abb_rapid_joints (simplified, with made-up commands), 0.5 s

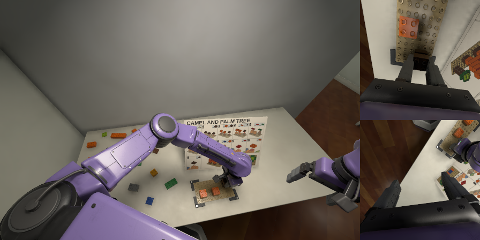R joints 153 80 36 132 67 109 -152, 370 -300 1086, 0 0 -100, 26 97 0, 94. L joints 81 -9 62 72 -70 -73 44, 409 -113 812, 0 0 -100, 86 51 0, 31. Torso joints 824. Base. Camera 123 27 1537, 61 23 -76, 35 -93 0
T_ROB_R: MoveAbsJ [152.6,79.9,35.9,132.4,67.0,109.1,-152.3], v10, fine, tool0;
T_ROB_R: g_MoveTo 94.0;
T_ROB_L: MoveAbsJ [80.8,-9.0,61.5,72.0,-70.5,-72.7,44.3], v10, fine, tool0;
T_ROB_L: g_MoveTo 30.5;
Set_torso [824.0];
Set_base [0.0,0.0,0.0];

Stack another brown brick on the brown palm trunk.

T_ROB_R: MoveAbsJ [152.5,79.7,35.9,132.2,67.2,108.9,-152.4], v10, fine, tool0;
T_ROB_L: MoveAbsJ [78.9,-10.0,60.6,69.3,-71.2,-71.5,42.9], v30, fine, tool0;
T_ROB_L: g_MoveTo 20.8;
Set_base [0.1,0.0,0.0];
